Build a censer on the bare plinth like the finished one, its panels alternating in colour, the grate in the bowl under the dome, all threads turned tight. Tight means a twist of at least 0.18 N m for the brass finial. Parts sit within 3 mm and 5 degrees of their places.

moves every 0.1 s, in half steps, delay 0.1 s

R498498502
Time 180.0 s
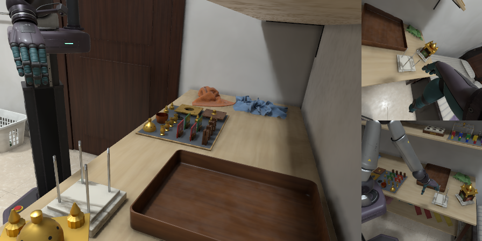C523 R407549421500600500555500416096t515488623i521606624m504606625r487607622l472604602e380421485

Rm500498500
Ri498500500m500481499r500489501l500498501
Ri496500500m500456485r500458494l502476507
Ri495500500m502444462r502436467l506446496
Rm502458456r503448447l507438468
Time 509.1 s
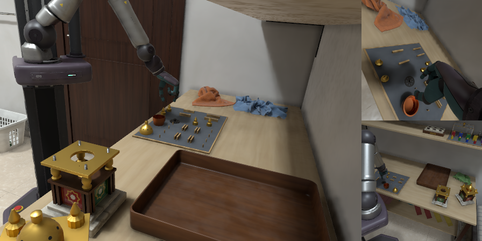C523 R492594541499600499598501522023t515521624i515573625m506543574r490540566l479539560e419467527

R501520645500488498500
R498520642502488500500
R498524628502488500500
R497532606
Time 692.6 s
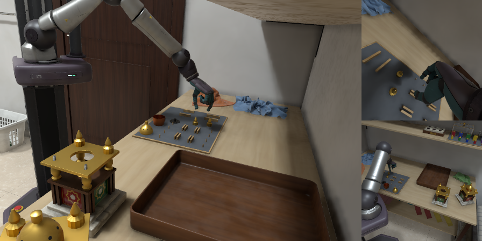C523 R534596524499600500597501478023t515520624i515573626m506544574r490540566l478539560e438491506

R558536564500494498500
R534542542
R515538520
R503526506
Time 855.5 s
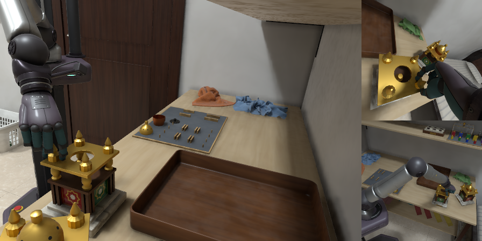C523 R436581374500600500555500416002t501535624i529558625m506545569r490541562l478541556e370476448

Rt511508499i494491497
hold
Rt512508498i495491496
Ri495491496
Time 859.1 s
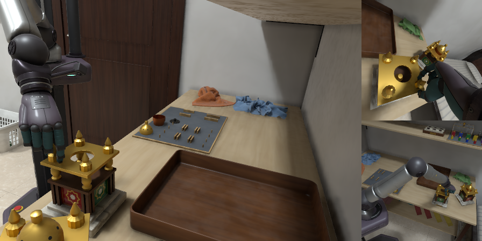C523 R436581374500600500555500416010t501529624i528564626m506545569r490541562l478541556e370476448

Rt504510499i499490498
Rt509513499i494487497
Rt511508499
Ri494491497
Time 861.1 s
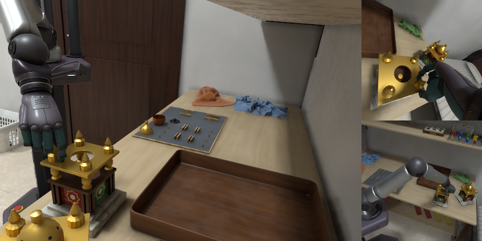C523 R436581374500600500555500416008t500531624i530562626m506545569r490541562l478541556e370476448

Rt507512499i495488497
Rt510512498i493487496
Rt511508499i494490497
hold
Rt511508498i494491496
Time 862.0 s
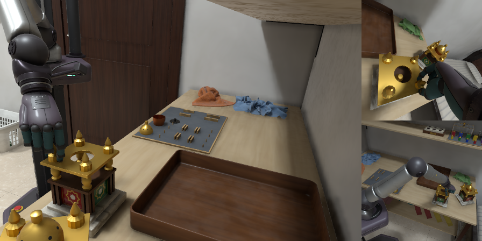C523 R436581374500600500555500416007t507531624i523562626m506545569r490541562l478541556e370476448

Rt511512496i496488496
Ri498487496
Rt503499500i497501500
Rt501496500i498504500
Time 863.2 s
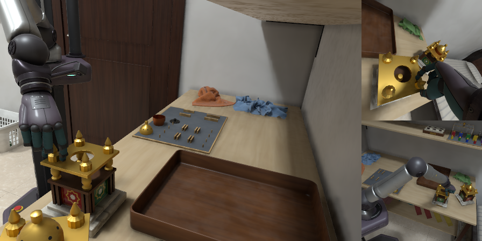C523 R436581374500600500555500416006t499532624i530561625m506545569r490541562l478541556e370476448

Rt511508500i494490497
hold
Rt511507498i495491496
Rt511508498i494491496
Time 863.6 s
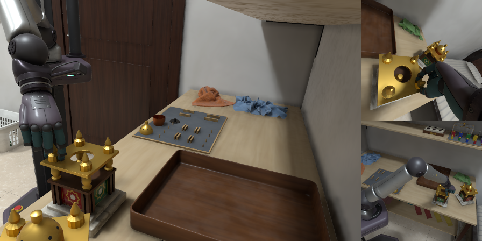C523 R436581374500600500555500416002t503535624i527559626m506545569r490541562l478541556e370476448

Rt512508497
Rt513509497i494490496
Ri494489496
Rt512512497
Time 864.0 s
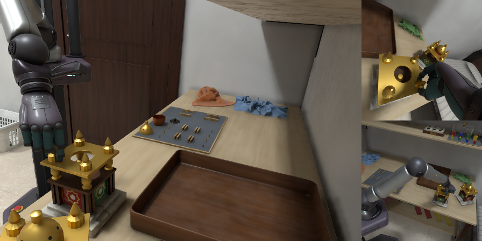C523 R436581374500600500555500416007t506532624i523562626m506545569r490541562l478541556e370476448

Rt510513496i497488496
Rt504500499i497500499
Rt503497499i498503499
Rt501496500i499504500
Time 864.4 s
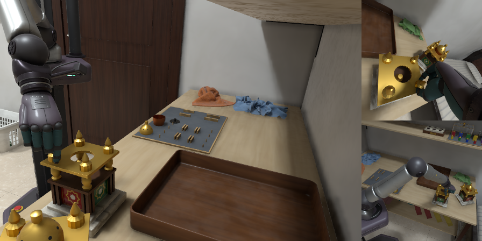C523 R436581374500600500555500416011t514529624i516565626m506545569r490541562l478541556e370476448

Rt498497500i503503500
Rt492499500i508500500
Rt486504500i512496500
Rt486507500i512493500
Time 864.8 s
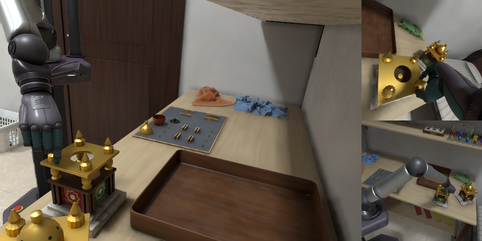C523 R436581374500600500555500416015t510526624i521567626m506545569r490541562l478541556e370476448

Rt492508500i507492500
Rt501510499i500491498
Rt508512499i494488497
Rt510512498i493488496
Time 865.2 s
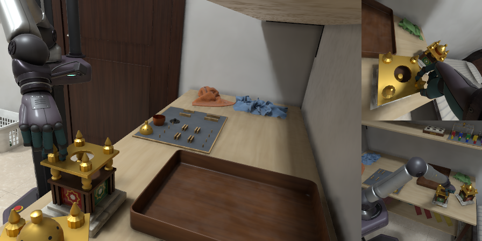C523 R436581374500600500555500416002t501535624i529559625m506545569r490541562l478541556e370476448

Rt511507499i495491497
Ri495491497
Rt511507498
Rt512508498i494491496
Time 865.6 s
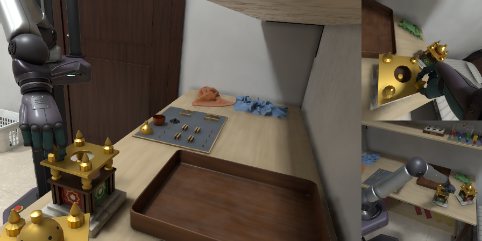C523 R436581374500600500555500416002t503535624i527559626m506545569r490541562l478541556e370476448

Rt512509497i494491496
Rt513510497i494490496
Ri495489496
Rt511512496i496488496
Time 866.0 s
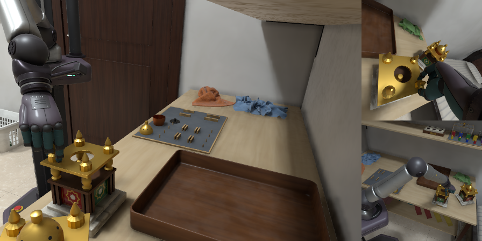C523 R436581374500600500555500416008t509530624i520563626m506545569r490541562l478541556e370476448

hold
Rt504510497i500490497
Rt501501499i500499499
Rt500496500i499504500
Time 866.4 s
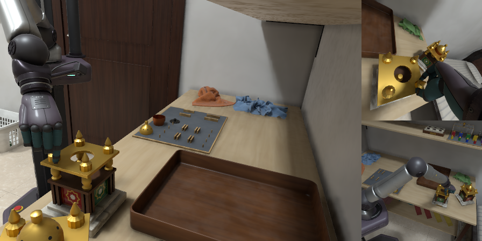C523 R436581374500600500555500416010t515529624i516564626m506545569r490541562l478541556e370476448

Ri499504500
hold
hold
hold
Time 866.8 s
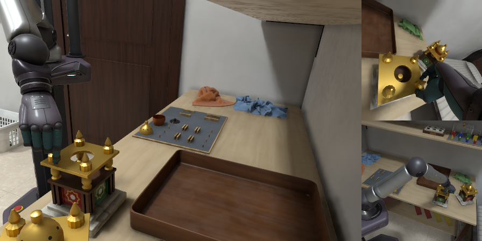C523 R436581374500600500555500416016t515526624i515568626m506545569r490541562l478541556e370476448

hold
Rm500500502r500500501l500500501
Rr500500502l500500502
Rm500499505r500498503l500498503
Rr500499503
hold
Rt500503500i500494499
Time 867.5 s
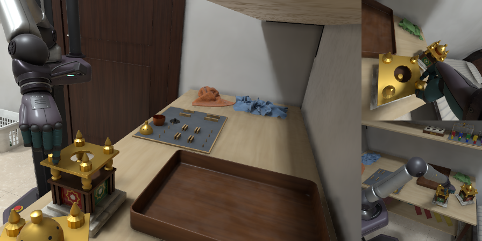C523 R436581374500600500555500416016t515525624i515568626m506544574r490540565l478539559e370476448

Rt500504500i500493499r500500501
Rt500504500
Rt500504500i500499500
Rt501502499i501496499
Rt501506498i502492498m500500498r500500498l501500499
Rt501510497i502487496m500500497r500500497l501501497
Rm500500497
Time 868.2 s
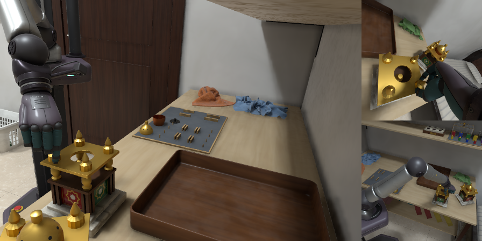C523 R436581374500600500555500416010t515529624i516564625m506544573r490540565l479539559e370476448

Rm500500497r500500497
Rm500500497r500500497l500500498
Rm500500497l500500498
Rm500500497r500500497l500500498
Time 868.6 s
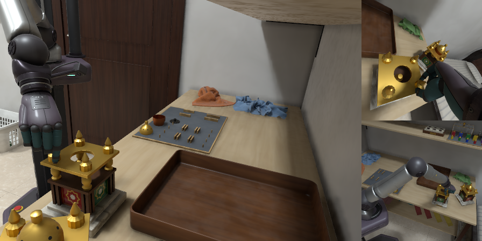C523 R436581374500600500555500416010t515529624i515564625m507544569r490540561l479540555e371476448

Rm500500497r500500497l500501498
hold
Rm500500497r500501498l500501498
hold
hold
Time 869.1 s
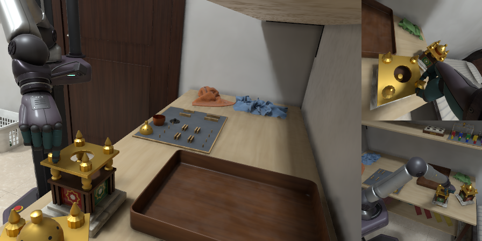C523 R436581374500600500555500416010t515529624i515564625m507544566r490540558l478541553e371476448

Rm500501498r499501499l500501499
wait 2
Rt500508498i501492498m500499502r500500501l500499501
Rt500497500i500503500m500499503r501499502l500499502
Rt499495500i501505500m500499503r501499503
Rt495496500i506503500m500500503r500499503l501500502
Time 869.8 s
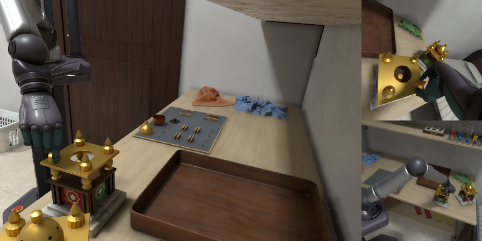C523 R436581374500600500555500416011t515529624i515565625m507544564r490541558l478541552e371476448

Rt489500500i511499500l501500502
Rt485505500i513494500m500500502r500500502
Rt488508500i510493500m500500502r500500502
Rt496509500i503492499l500500501
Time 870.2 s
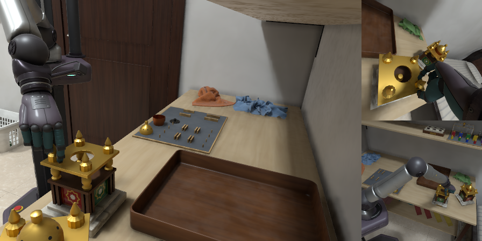C523 R436581374500600500555500416011t502528624i528564625m507544567r490540561l479541555e370476448

Rt505512499i497489498
Rt510513498i494487496m500500501r500500501
Rt511508499i494490497l500499501
Rm500500501
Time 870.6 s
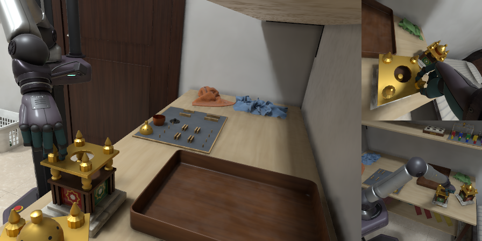C523 R436581374500600500555500416001t502535624i529558625m507544569r490540562l478541556e370476448

Rt510507499i494492497
Rt511507498i494491496
Rt512508497i494491496r500500501
Rt513509497i494491496
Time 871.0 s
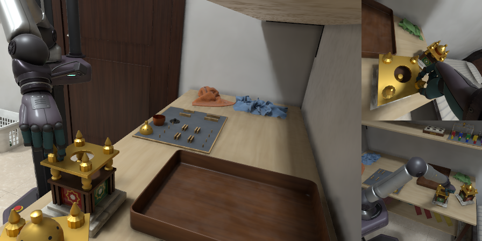C523 R436581374500600500555500416004t504533624i525560626m507544570r490540563l478540556e370476448

Rt513510497i495490496
Rt511512496i495489496
Rt509513496m500500501
Rt503499500i497500500
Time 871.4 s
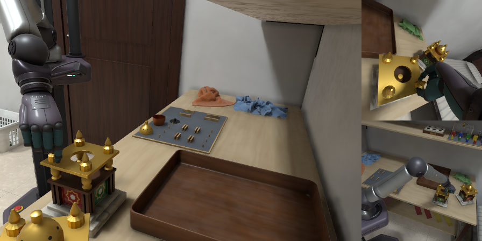C523 R436581374500600500555500416009t513530624i517564625m507544570r490540564l478540556e370476448

Rt502496500i499503500
Rt501495500i500504500
Rt497497499i503503499
Rt491500500i509500500
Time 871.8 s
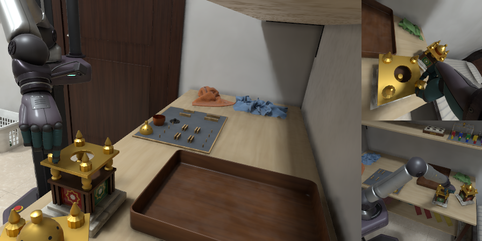C523 R436581374500600500555500416014t515526624i515566626m507544571r490540564l478540556e370476448

Rt486505500i513496500
Rt486507500i513493500
Rt493508499i507492499
Rt502510499i499490498
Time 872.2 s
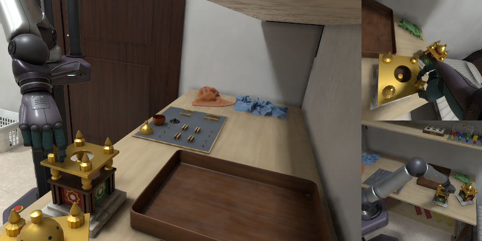C523 R436581374500600500555500416011t502529624i528564625m507544571r490540564l478540556e370476448

Rt509512499i494488497
Rt510512499i493488497
Rt510507499i494491497
Rt510507499
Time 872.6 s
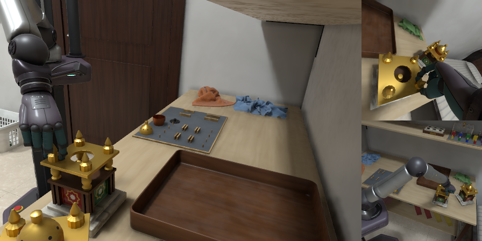C523 R436581374500600500555500416001t502535624i528558625m507544571r490540564l478540556e370476448

Rt511507498i494492496
Rt512508498i494492496
Rt512509497i493491496
Rt512510497i494490496
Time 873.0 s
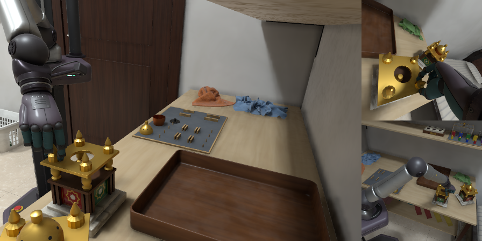C523 R436581374500600500555500416005t505533624i525561625m507544571r490540564l478540556e370476448

Rt512511496i495489496
Rt511512496i497488496
hold
Rt502498500i498502500
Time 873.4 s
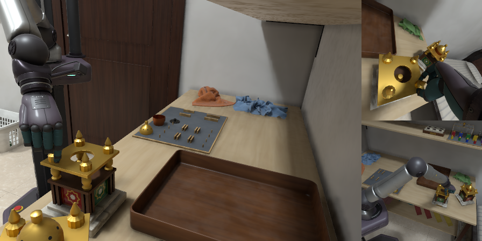C523 R436581374500600500555500416009t513529624i517564625m507544571r490540564l478540556e370476448

Rt501495500i499505500
Rt498495500i501504500
Rt493498500i506502500
Rt488503500i512497500
